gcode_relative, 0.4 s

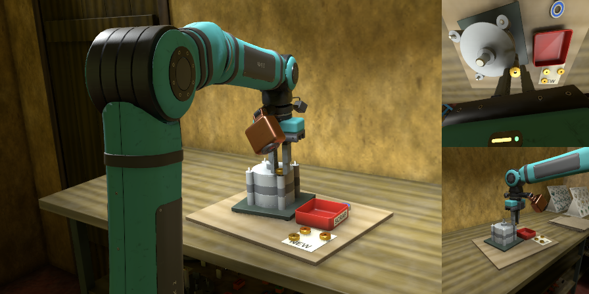R 679 95 127, 0 0 -100, 1 -100 0, 20. Camera -375 -445 509, 80 54 -26, 54 -84 -7

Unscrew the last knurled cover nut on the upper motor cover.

G91 G1 X0.1 Y0.0 Z-1.8 A0.3 B0.0 C-20.0 S35.4
